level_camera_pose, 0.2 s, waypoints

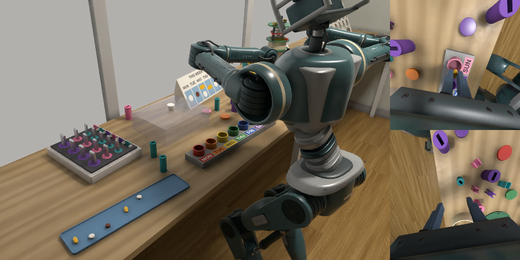R 527 533 1452, 0 100 0, -85 0 53, 54. L 291 588 1259, 1 100 -1, 72 -1 -70, 10. Base. Camera 685, 0 50 87, 100 0 0
R632633613500600500415500553054 L573647565501600499572499430010 B500500500

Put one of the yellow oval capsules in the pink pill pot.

R632633613500600500416500554054 L573647565501600500572499431008 B501500500
